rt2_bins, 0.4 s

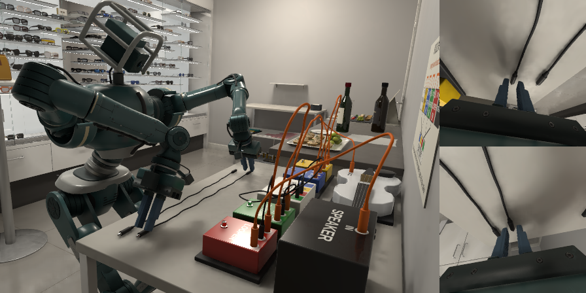R 449 -307 846, 1 -50 -86, 100 2 0, 18. L 440 258 848, 0 49 -87, -100 -2 -1, 18. Base. Camera 915 -787 1179, -49 84 -22, 86 51 4

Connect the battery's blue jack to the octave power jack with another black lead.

0 128 128 118 128 128 128 214 128 128 118 128 128 128 214 128 128 128
